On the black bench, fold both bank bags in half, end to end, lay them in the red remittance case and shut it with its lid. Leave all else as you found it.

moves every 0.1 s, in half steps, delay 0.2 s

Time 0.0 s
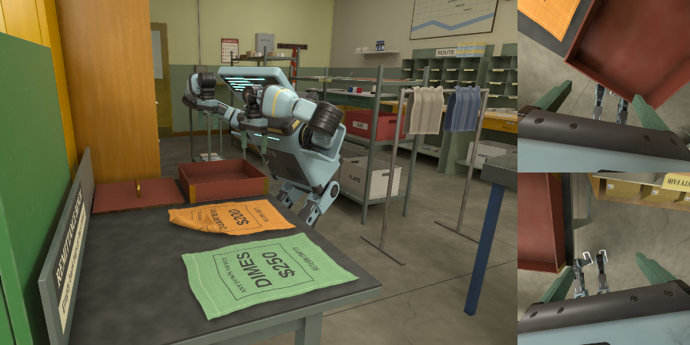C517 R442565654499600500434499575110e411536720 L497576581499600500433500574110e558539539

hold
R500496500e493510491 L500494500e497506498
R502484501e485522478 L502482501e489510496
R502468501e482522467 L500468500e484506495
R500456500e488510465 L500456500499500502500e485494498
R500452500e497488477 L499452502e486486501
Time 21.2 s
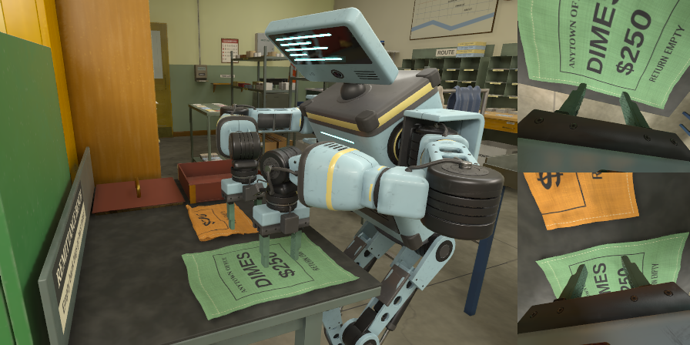C517 R495598454500600501591500542062e482540530 L515598409500600500591500542062e577543364

L500500500
hold
R500504500 L500504500
R500530504 L499530502
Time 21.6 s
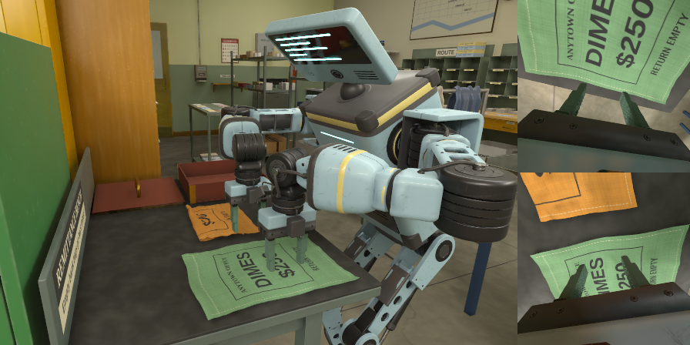C517 R496599453500600500591500542062e482540529 L516598408500600500591500542062e579543363

R497556510 L495558504501502498500
R496564511499502502500 L494566503
R497556510 L494556503
R500544507500502500500 L498544503500502500500
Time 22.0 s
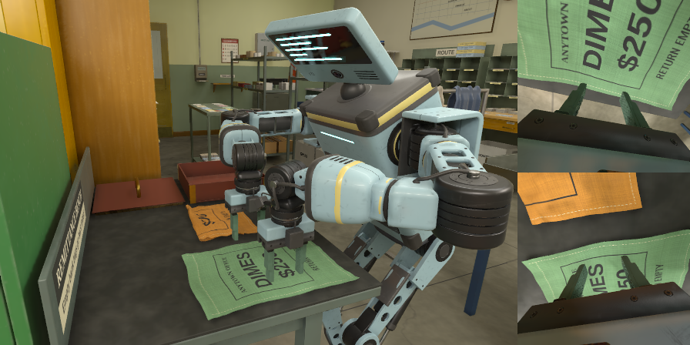C517 R495608454500600500591500542062e481545530 L515608408501600500591499541062e577547364

R501528503 L500530500
R500518500 L500516500
R500512500 L500508500
R500512500
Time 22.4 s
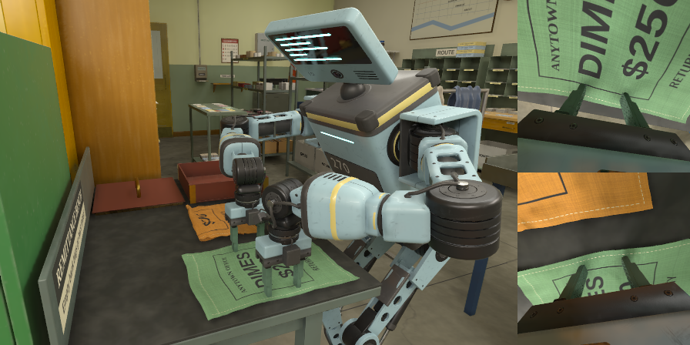C517 R495615455500600500591500541062e482549530 L515614408501600500591499540061e577550364

hold
hold
R500510500 L500508500
L500508500502500501500
R500508500
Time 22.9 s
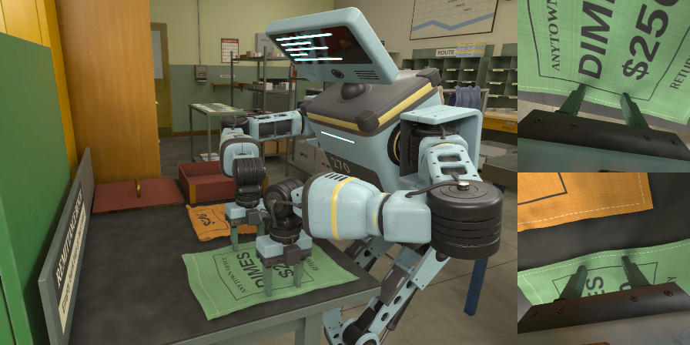C517 R495615455500600500591500541062e482549530 L515614409500600499591500541061e577550364

hold
hold
hold
R500508500500500500490 L500508500501500498490
R500508500501502498490 L500508500500502500490
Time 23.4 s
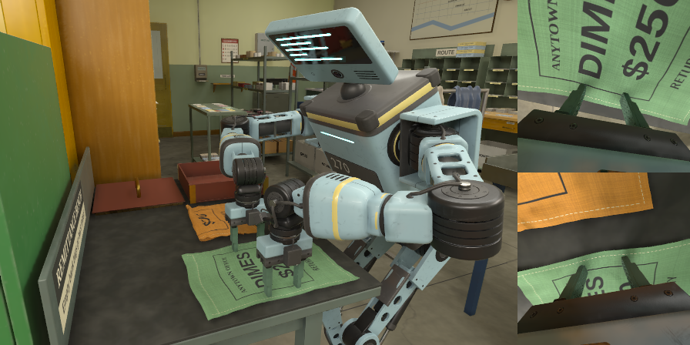C517 R495615455500600500591500541062e482549530 L515615409499600500591501541062e577551364

R498508499501504498490 L501508498500504500490
R499510502500504500490
R501508503500502500490 L499506497500502500490
R501510503501502498490 L501506498500504500490
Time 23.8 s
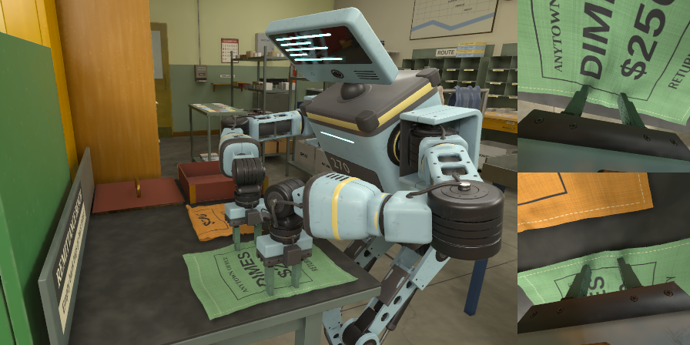C517 R495615455500600500592500539043e482549530 L515615409499600499592501539043e577551364

R497510501501504498490 L501508498500504500490
R499508502501504498490 L499508497501502498490
R500508500501504498490 L498508499501502498490
R500510500500504500490 L498508499500504500490
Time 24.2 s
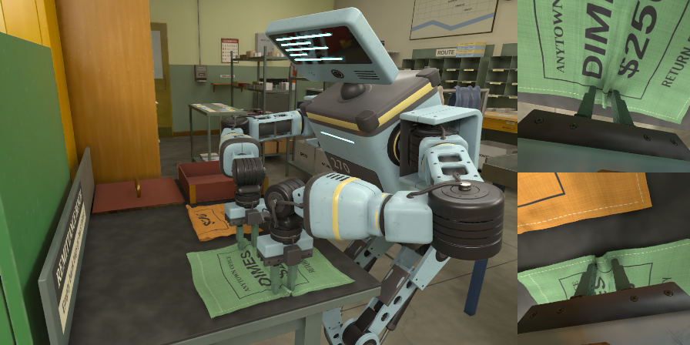C517 R495615455500600500593500538028e482549530 L515615409499600499593501537028e577551364

R502510501500504500491 L503508499500504500491
R501510503501502498493 L503508499500504500493
R499510502501502498495
L499506497500500500495
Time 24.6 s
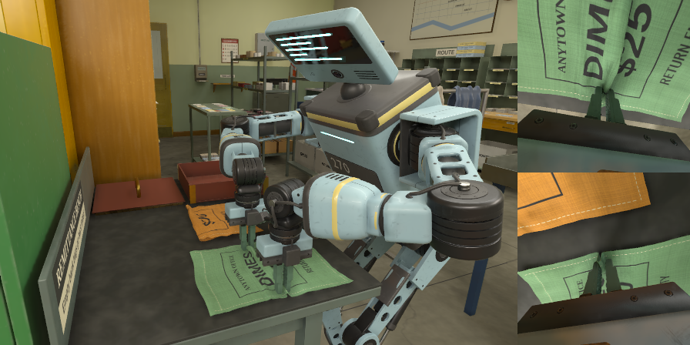C517 R495615455500600500594500535006e482549530 L515615409499600499594501535006e577551364

hold
hold
R499484506 L496482502
R499456513 L495454509
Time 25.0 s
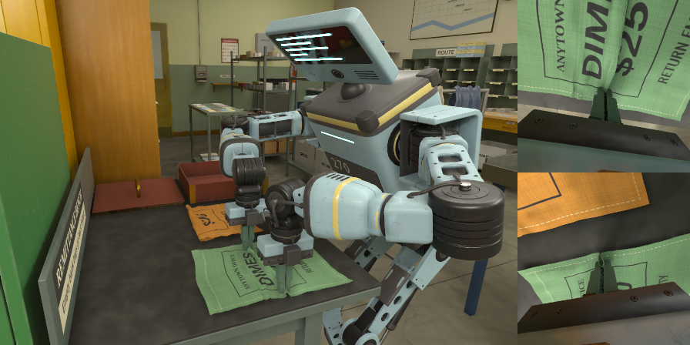C517 R495615455500600500594500534003e482549530 L515615409499600499594501535002e577551364

R498422520 L494422518
R499404522 L495404520501500498500
R499398522 L495398520e480456507
R499398522501498498500 L494400522e480452507
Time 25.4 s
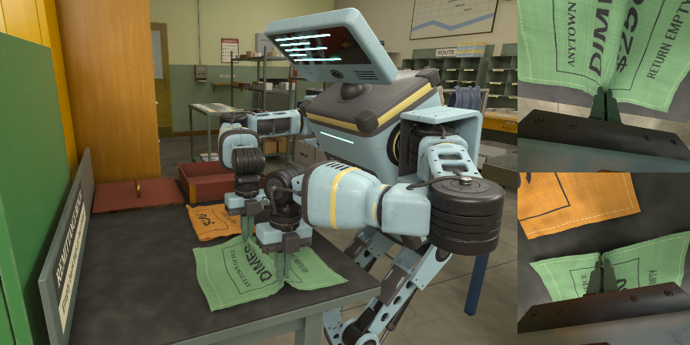C517 R495603458500600500594500534003e480541534 L514603411499600500594501535002e575545364

R498398524 L493400524e475454511
R499400530 L494402529e470458515
R497404545 L494406543501498498500e459454522
R495418560e497474526 L491418559e452456530
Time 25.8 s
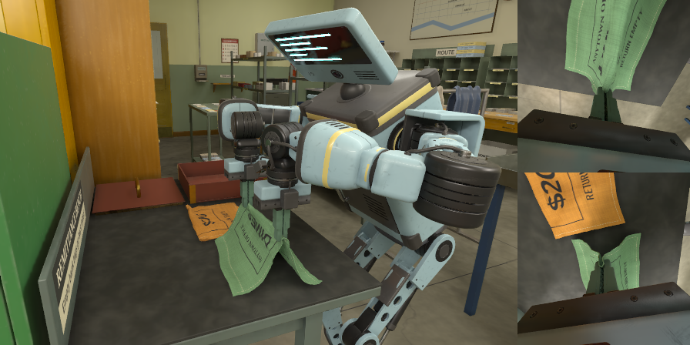C517 R495584462501600500594499535003e479533538 L513583415499600500594500534002e572538366

R491442578e494472573 L489442579e439464536
R489464593e494472594 L488464592e432470548
R488480604e496488602 L489482602e432474553
R488494604 L488492604e430480561
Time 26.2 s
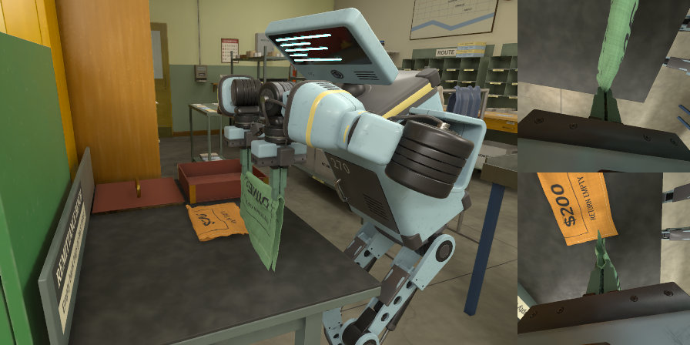C517 R494565478500600500594500535003e478523555 L511565430500600500594500535002e558527375

R488498604 L488498604e434486561
R488498604 L488498604e436482569
R489498605 L490498603e440484574
R489498605 L490498603e445484579
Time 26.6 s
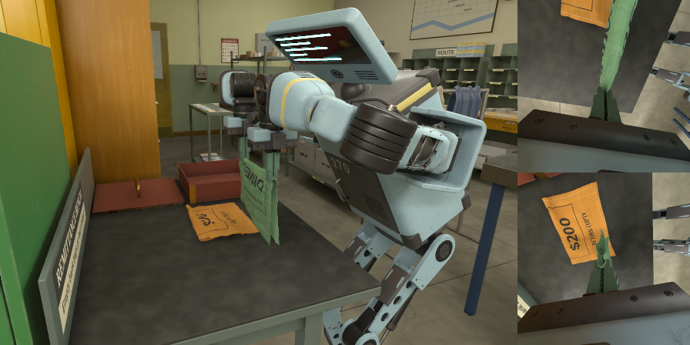C517 R491563500500600500594500535003e479525578 L509563453500600500594500535002e543523389

R489498602 L489498602e450486582
R488498595 L488498595e458486580
R491498578 L492500577
R495496555 L495498555
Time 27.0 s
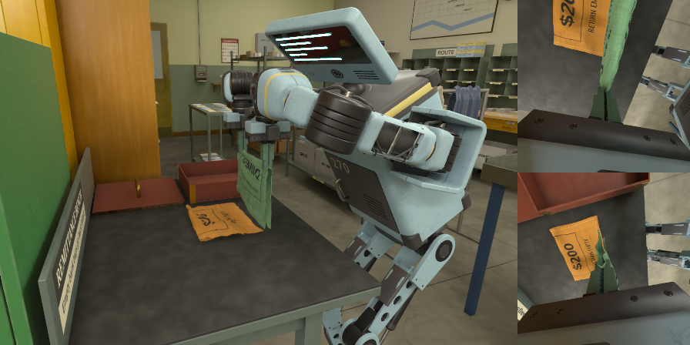C517 R489563522501600500594499535003e486528600 L506563475500600500594499535002e532520406

R497500529 L497498529
hold
hold
hold
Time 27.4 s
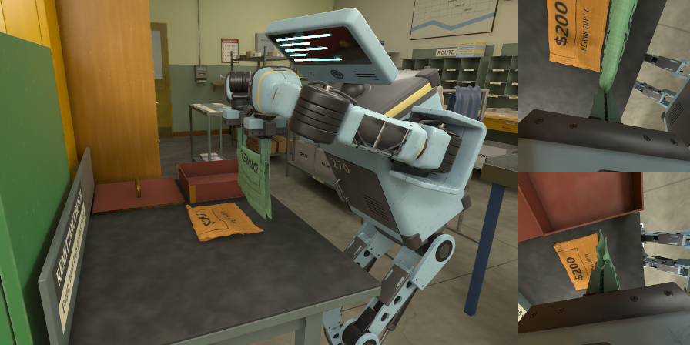C517 R488563533501600500594499535003e490530606 L505562486500600500594500535002e529519413

hold
hold
hold
hold
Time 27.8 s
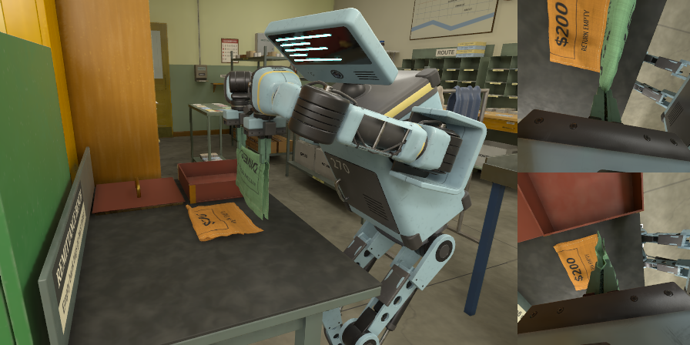C517 R488563532501600500594499535003e490530606 L505562485500600501594500535002e529519413

hold
hold
hold
hold
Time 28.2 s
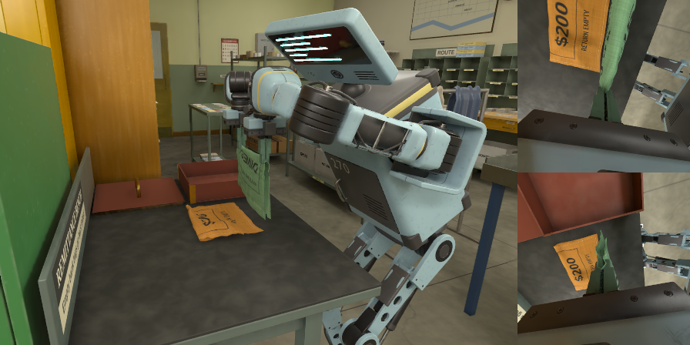C517 R488563532501600500594499535003e490530606 L505562485500600501594500535002e529519413

hold
R495522497 L491524495
R488546493 L480550491
R474566489499502502500 L466568487498502499500
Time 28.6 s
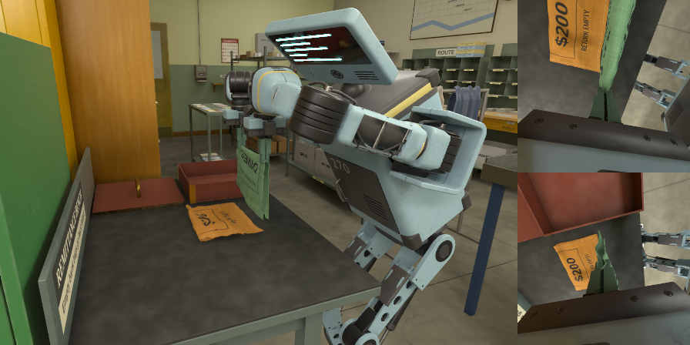C517 R487563532500600500594499535003e490531606 L505563485500600501594500535002e529520413

R461572484 L455574483
R450572482e490524485 L448574481e492536498
R443570478502500501500 L440570479
R440568479 L439566478
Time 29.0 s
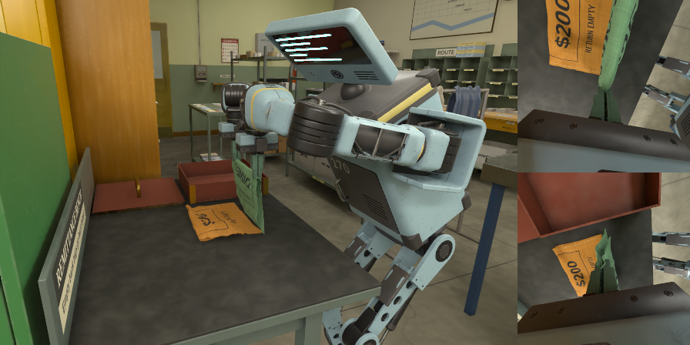C517 R481577529500600500594500534003e488537605 L497577482501600500594499534002e527529412

R438570480 L440568476
R436566479 L439566478
R439566478 L439566478
R442560480 L440560479
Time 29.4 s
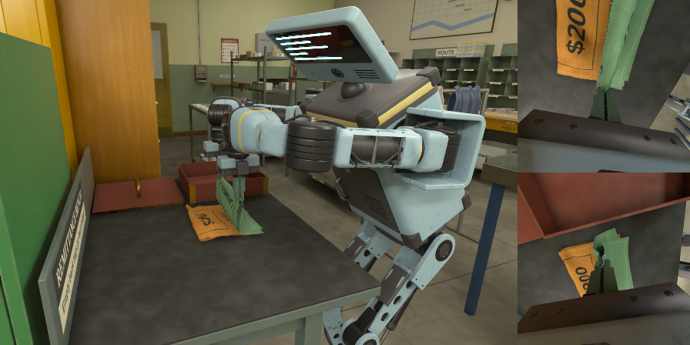C517 R468592525500600500594500534003e485543599 L484592477501600500594499534002e526538414

R446556482 L445554479
R452544483 L453544482
R458534485 L458534485
R461524487 L461524487499500502500e496508519
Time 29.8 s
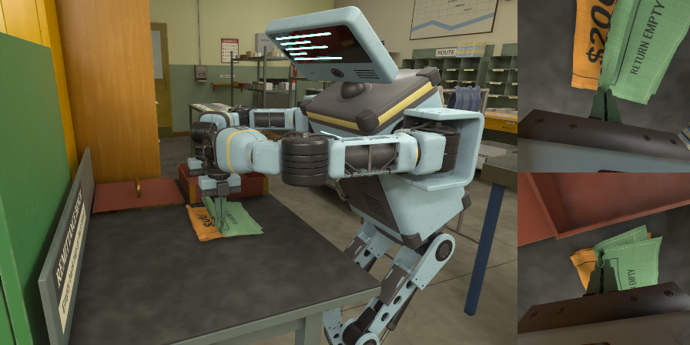C517 R455605520500600500594500534003e482548592 L472605473501600500594499534002e524545418

R467520490e491502476 L466518487e494504518
R480510495 L479508492
R492500498
L500500500
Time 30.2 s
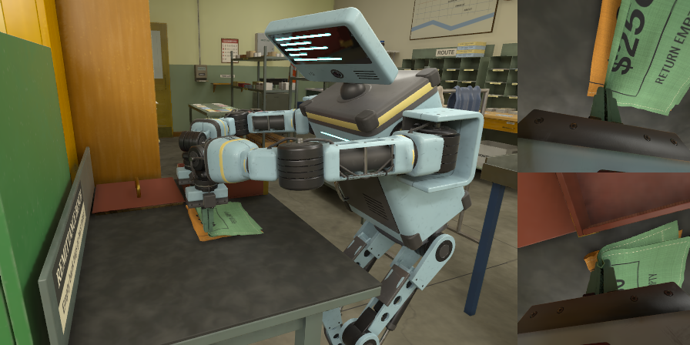C517 R448610517500600500594500534003e480550587 L464610470500600500594500534002e523547422

hold
R500500500500500500537 L500500500500500500538
R500498500 L502496501
R502494501 L502492501
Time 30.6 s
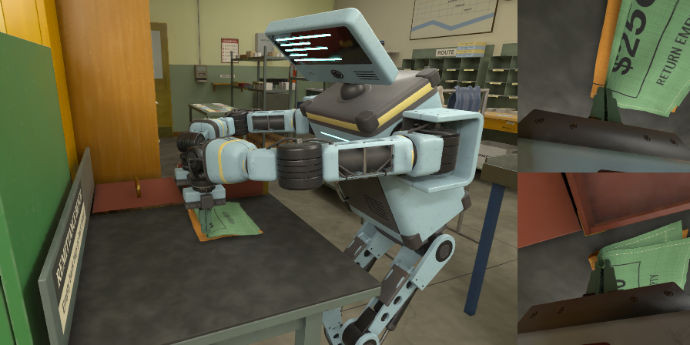C517 R447610517500600500594500534004e480549587 L463610470500600500594500534002e523547422

R503490502 L502490501
R503488499501500498519 L502490501500500500522
R496486495503500495500 L497486501502500497500
R492482490502500492500 L492480502505500491500
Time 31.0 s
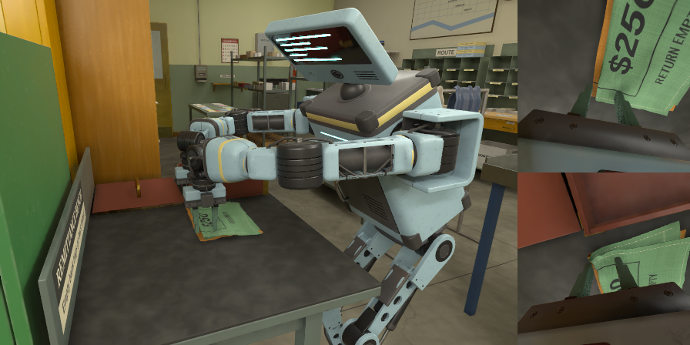C517 R448608518500600500594500534047e480549587 L464608470500600500594500534047e523546422

R490480489503500490500 L489478503504500489500
R490480489503500490500 L491480504503500490500
R494488494504500493500 L495486501
L498496499501500498500
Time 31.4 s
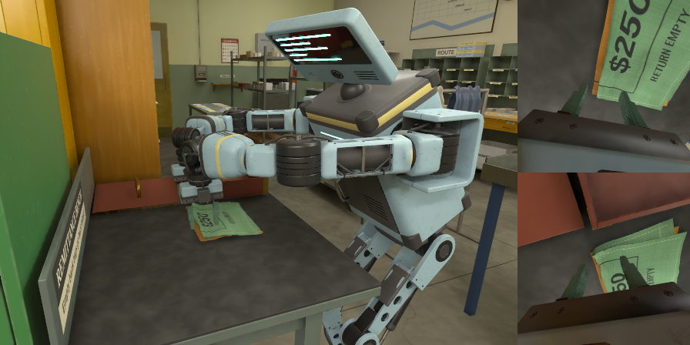C517 R446604516506600502594494534058e478547582 L462604470506600502594493534058e522545426

hold
hold
R500502500499502502516 L499502502500502500516
R506518501498508503500 L492518498498506503500
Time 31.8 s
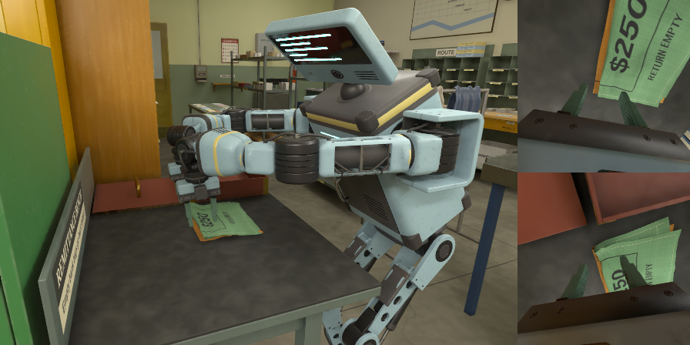C517 R446603515508600504594491534058e478547581 L462603470508600503594491534058e522545427

R514534504497512505500 L483532493498512508500
R516540505498514508500 L480536491498514508500
R515532502498514508500 L482526492499514506500
R511524502 L489516496500510504500
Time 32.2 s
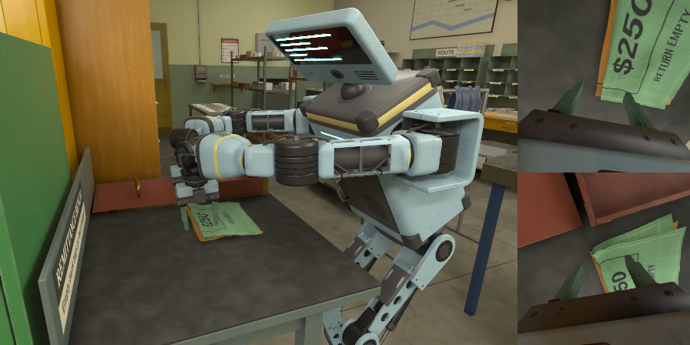C517 R447608516505600502596495528074e479550584 L459608470505600502596495529074e522548428

R504516500 L497506498
R500510500
R500508500500500500500
R500506500 L500502500
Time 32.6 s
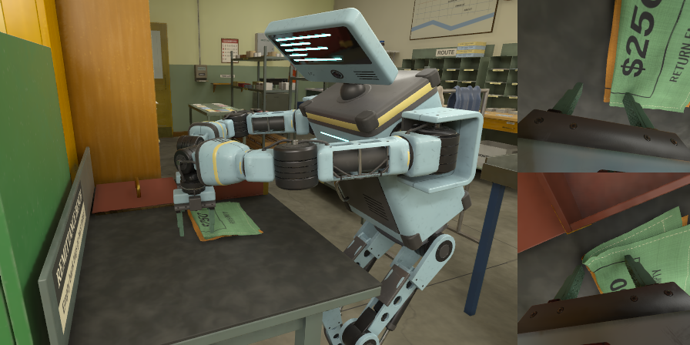C517 R449613516503600501597497524074e480551586 L458611469502600501597497523074e522549428

R500504500 L502504501
R494504499500496500500 L505504503500496500500
R489506498500492500500 L509504505498492499500
R487504499500492500500 L512504507498490499500
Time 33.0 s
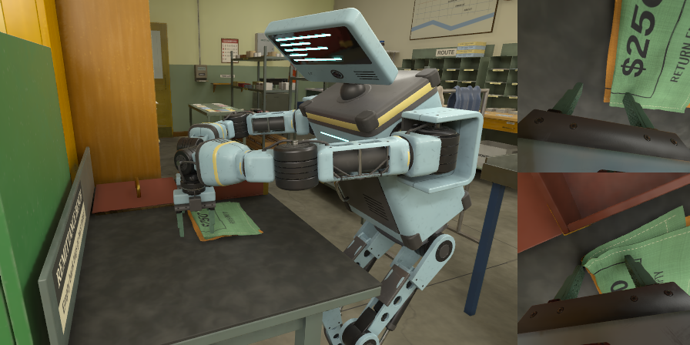C517 R449614516503600501597497524074e480552585 L458611469502600501597497524074e522549428

R484504500499492502500 L512506507500490500500
R481504501499490502500 L512506507500490500500
R482504499499490502500 L510504506500492500500
R488504500
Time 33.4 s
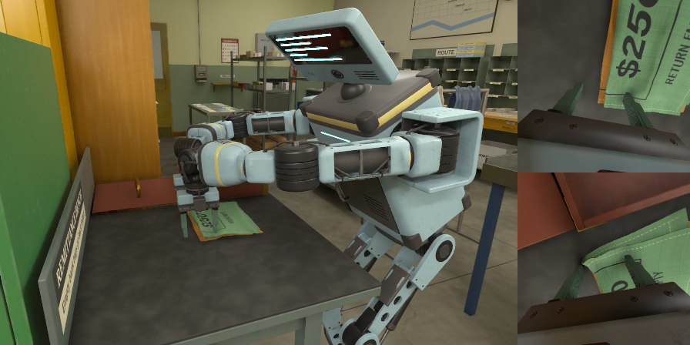C517 R447614515503600501596497529074e479552584 L460612470502600501595498530074e522549427

L502502501500498500500
hold
hold
hold
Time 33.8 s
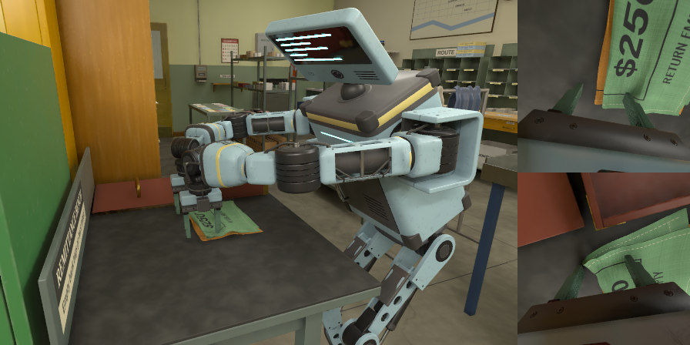C517 R445614515503600500594497533074e479552583 L462613471502600501594498534074e522550426

R495508501501500498500 L497508501502500497500
R494510503503498495500 L497518501502500492500
R495510501505498496500 L498518499502500492500
L498514499
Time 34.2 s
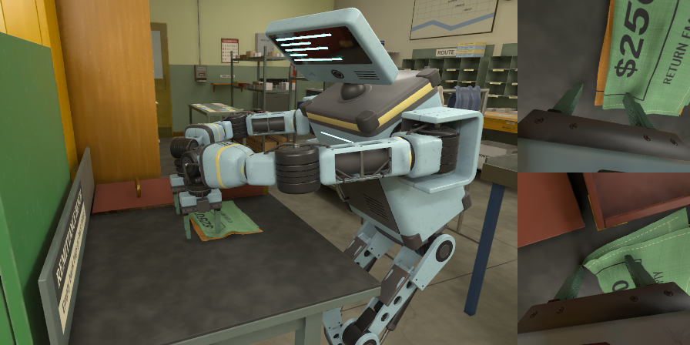C517 R445614515505600501594495534074e479552582 L462614471505600502594495534074e522551427

hold
hold
R498510503501500498490 L502514501501500498489
R502510504 L506512501
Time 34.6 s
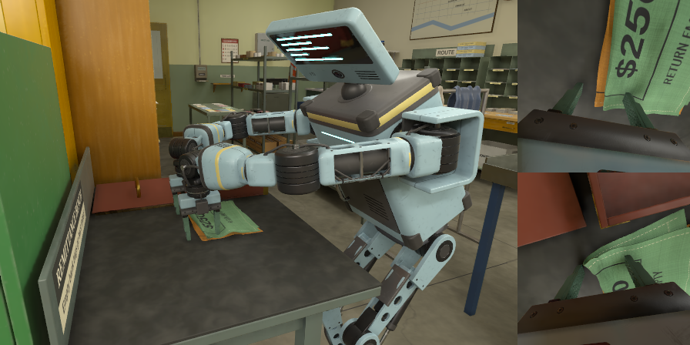C517 R445614515505600502594494534073e479552581 L462614471506600502594494534074e522551428

R508510507502500497478 L511510504500500496483
R516510509503500495500 L516510505501500494500
R516510509501500494490 L514508504501500494487
R518510508502500492490 L518508506501500494500
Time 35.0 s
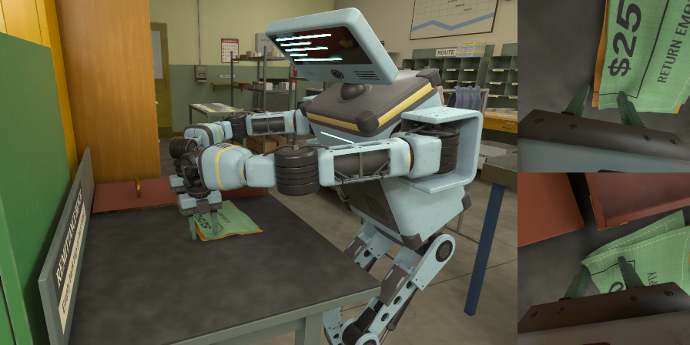C517 R446614516506600503594493534051e479552582 L463614471508600503594492534050e522551427

R518510508504500493490 L518508506501500494487
R520508509506500490490 L519508507503502490500
R518508508505500487490 L516506505504500489490
R518508508504500486490 L515506506504500489490
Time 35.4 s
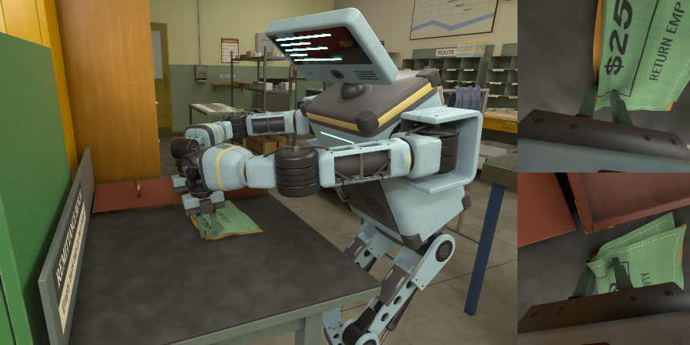C517 R449614517510599504594489533032e479552582 L466614472513599504593487533025e522552427

R517508507504500489490 L511506504502500492484
R517508507504500493490 L513506505
R513508505502500497492 L510508503
R507508504502500497493 L506508501
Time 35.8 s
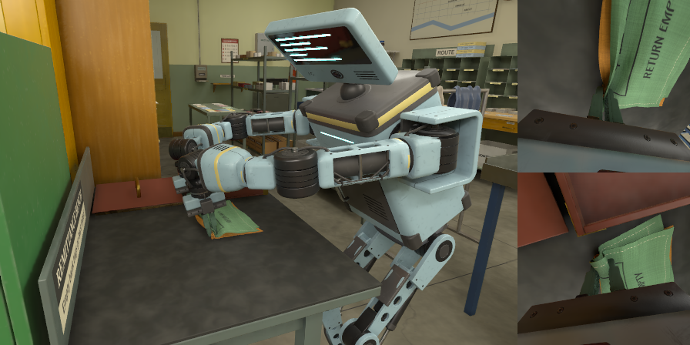C517 R451614518517598506593482533013e479553582 L469614473518598506592481533005e522553428

R505510503502500497495
hold
hold
hold
hold
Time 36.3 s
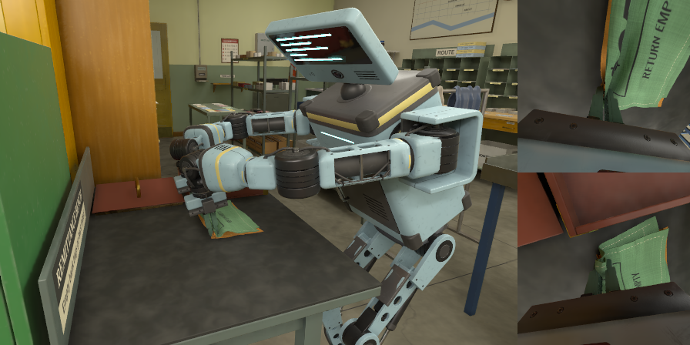C517 R452614518518598507592481533007e479552582 L469614473518598506592481533005e522553427

R513490510 L516486509
R528466519 L532462516
R543440525497500501500 L546438525500500500500
R552422530 L555422530
R555414532499498502500 L556416531499500502500e504454477
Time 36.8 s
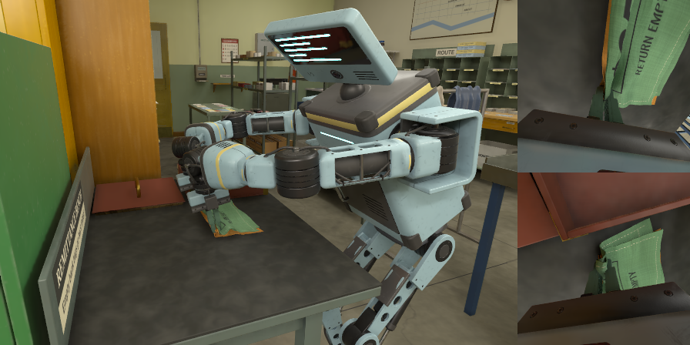C517 R456609520518598507592481533007e480550588 L473608476518598506592481533005e523550423

R555414532 L556416531e503452483
R557412533500500500500 L558414532e503454490
R557412533500500500500 L558416532e503458495
R555412532e522462538 L555416530500498500500e504456498
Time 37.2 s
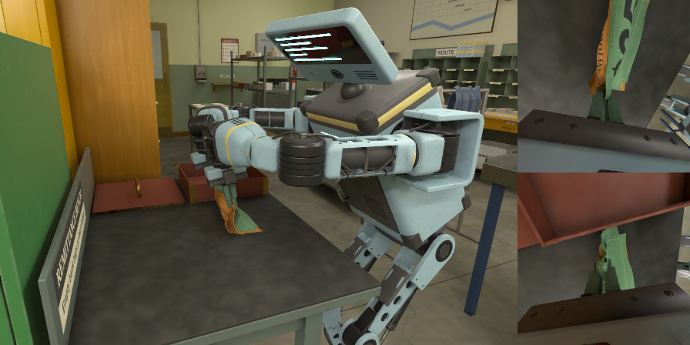C517 R468591527516598506592483534007e484543598 L485590483516599506593483533005e524540419

R557414533500500500500e521464535 L556418531e504452505
R555410532e525462533 L555412532500500500500e502446508
R557414533500500500500e525466529 L558418532500500500500
R555414532e523462528 L554418531499500502500
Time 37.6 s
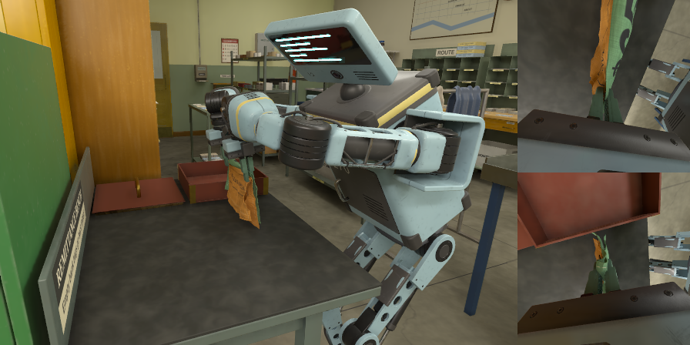C517 R480573534515599505593484534007e489535606 L498572490516599506592483534005e525529420

R554420531500498500500e525456524 L551424528e510444515
R543434525e523462520 L542438523e514440513
R531452518 L529456517e512454512
R516474509 L514476508
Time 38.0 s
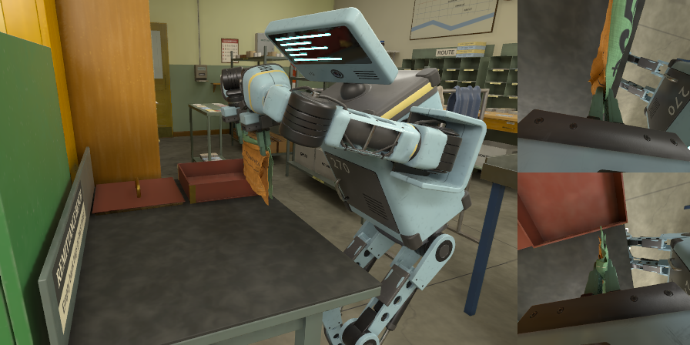C517 R492556541514599505592485535007e494527611 L509555496514599506593485534005e527517423

hold
hold
R499500502500500500500
hold
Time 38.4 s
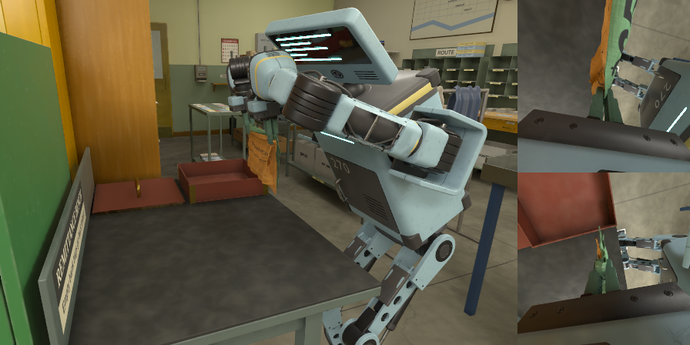C517 R495551543514599505592485535007e495525612 L512550498515599506593484534005e527514424

R500500500
hold
hold
hold
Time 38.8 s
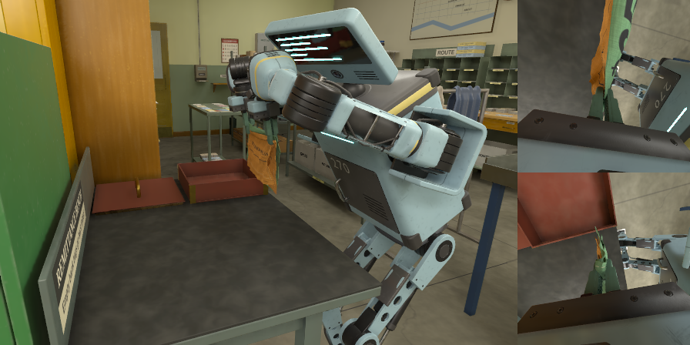C517 R495551543514599505592485535007e495525612 L512550498515599506593484534005e527514424

hold
hold
B500499500
B500496500
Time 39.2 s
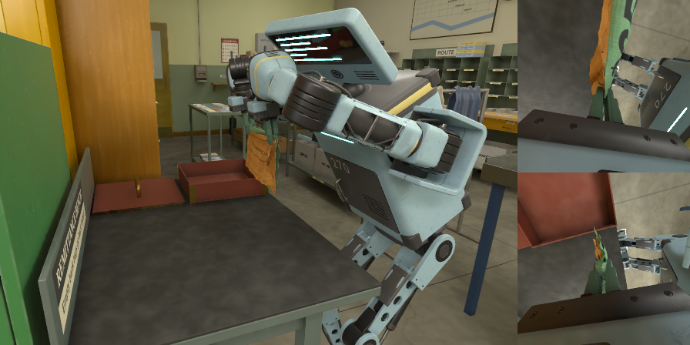C517 R495551543514599505592485535007e495525612 L512550498515599506593484534005e527514424

B499491500
B499486500
B499483500
B499479500
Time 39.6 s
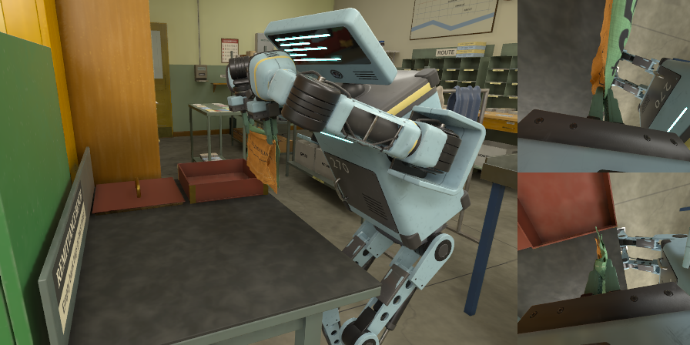C517 R494551545514599505592485535007e494525615 L511550500515599506593484534005e526515427

B498475500
B498472500
B498470499
B498467499
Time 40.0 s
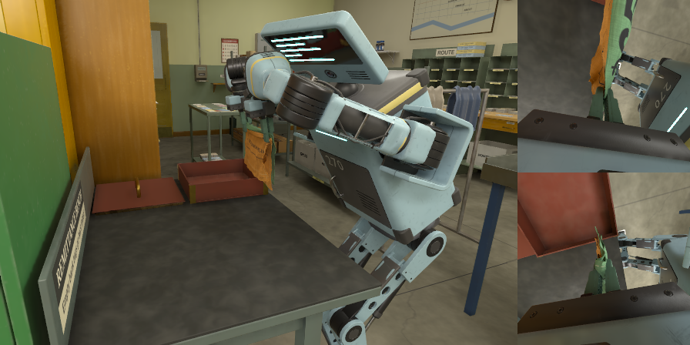C517 R491551554514599505592485535007e491525625 L508550509515599506593484534005e523515437

B498465500
R499500502 B498464500
B497463500
B497462499
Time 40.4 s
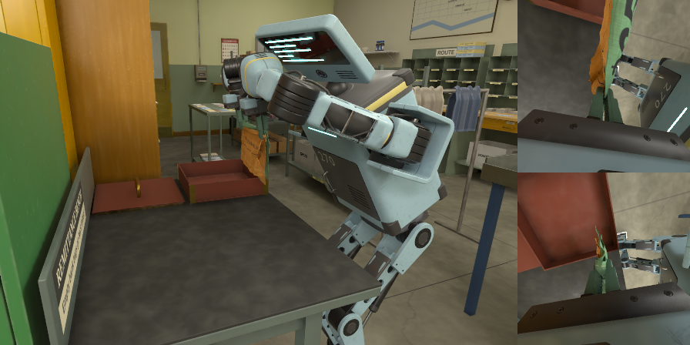C517 R487551569514599505592485535007e487525639 L504550523515599506593484534005e519514451

B497462500
B498462500
B498463500
B498465499
